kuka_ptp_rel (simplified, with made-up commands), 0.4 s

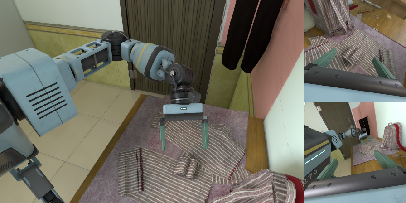R joints 83 25 -28 102 -56 77 -42, 467 -39 231, -34 94 -7, 94 33 -11, 110. L joints -47 70 80 114 -59 55 -51, 418 474 84, 52 -51 -69, -70 -71 0, 110. Torso joints 269. Camera 581 179 533, -53 54 -65, 73 68 -3

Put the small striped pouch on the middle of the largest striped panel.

L: PTP_REL {A1 -0.15, A2 0.71, A3 -1.48, A4 -0.30, A5 -0.18, A6 -1.53, A7 -0.54}
